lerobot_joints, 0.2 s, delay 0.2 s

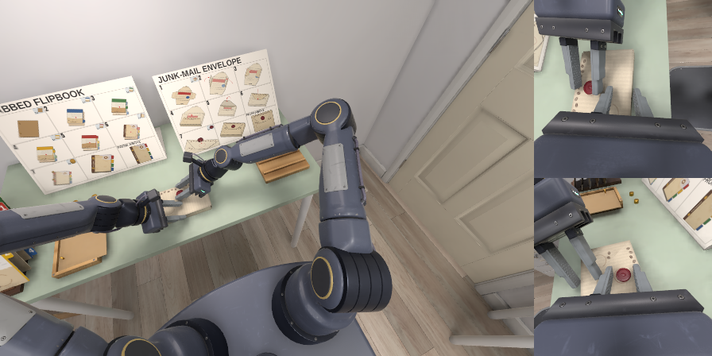R joints 19 70 41 94 -15 15 109, 522 84 41, 16 80 -57, 98 -19 0, 36. L joints 23 43 19 114 25 18 50, 453 100 35, 19 -62 -77, -97 0 -24, 36. Torso joints 499. Base. Camera 40 -28 702, 52 -22 -82, -39 -92 0
{"right_j1.pos": 19.0, "right_j2.pos": 70.2, "right_j3.pos": 41.5, "right_j4.pos": 93.7, "right_j5.pos": -15.4, "right_j6.pos": 14.6, "right_j7.pos": 109.0, "right_grip.pos": 33, "left_j1.pos": 22.9, "left_j2.pos": 42.7, "left_j3.pos": 18.7, "left_j4.pos": 114.2, "left_j5.pos": 24.6, "left_j6.pos": 18.2, "left_j7.pos": 50.3, "left_grip.pos": 33, "t1.pos": 499.4, "forward.pos": 0.0, "left.pos": 0.0, "turn_left.pos": 0.0}

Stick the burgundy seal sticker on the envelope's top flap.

{"right_j1.pos": 18.5, "right_j2.pos": 68.5, "right_j3.pos": 41.7, "right_j4.pos": 94.2, "right_j5.pos": -14.6, "right_j6.pos": 15.2, "right_j7.pos": 109.7, "right_grip.pos": 33, "left_j1.pos": 22.8, "left_j2.pos": 42.7, "left_j3.pos": 18.7, "left_j4.pos": 114.2, "left_j5.pos": 24.6, "left_j6.pos": 18.2, "left_j7.pos": 50.3, "left_grip.pos": 33, "t1.pos": 499.3, "forward.pos": 0.0, "left.pos": 0.0, "turn_left.pos": 0.0}
